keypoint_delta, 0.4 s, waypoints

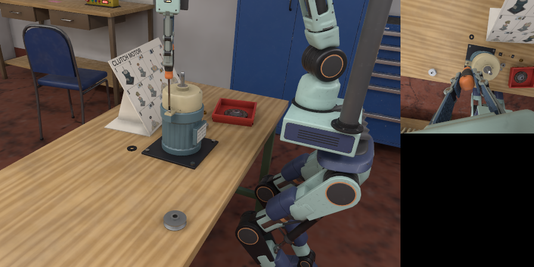R -79 262 960, -1 100 -1, -1 1 100, 30. Base. Camera 606, 2 46 89, 100 -4 0

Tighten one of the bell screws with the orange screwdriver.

R500506500467501530537500479 B500500500
